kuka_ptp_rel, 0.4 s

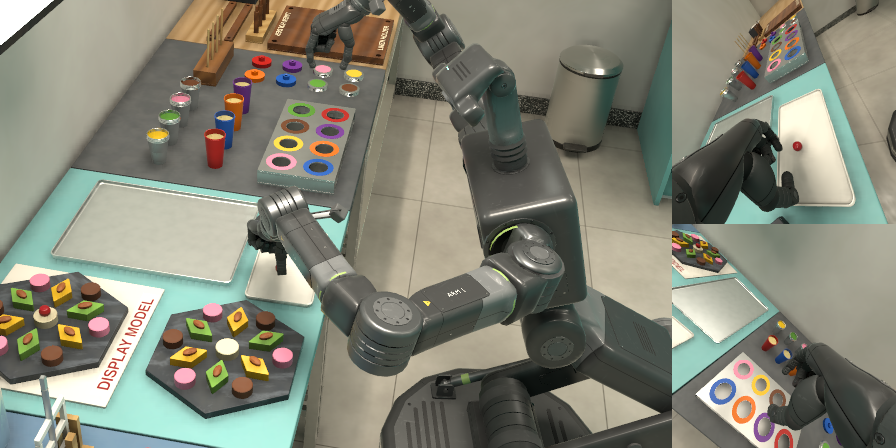R joints 146 75 -76 111 -85 104 -143, 440 -364 266, -1 0 -100, 100 -1 -1, 32, tips 15 14 124, 15 79 126, 6 44 74, -10 40 66, -21 39 59. L joints 118 41 -90 103 109 -59 -18, 524 57 57, 0 0 -100, -21 98 0, 20, tips 16 -23 106, 17 -71 108, 7 -44 74, -10 -40 66, -21 -39 60. Torso joints 94. Base. Camera 515 1382 1139, -6 -80 -60, -100 2 7

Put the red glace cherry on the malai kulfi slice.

R: PTP_REL {A1 -0.02, A2 -0.04, A3 -0.02, A4 0.06, A5 -0.01, A6 -0.01, A7 0.08}
R: GRIP(32.0)
L: PTP_REL {A1 -1.62, A2 -4.94, A3 -1.13, A4 -1.15, A5 -2.55, A6 2.49, A7 2.20}
L: GRIP(19.9)
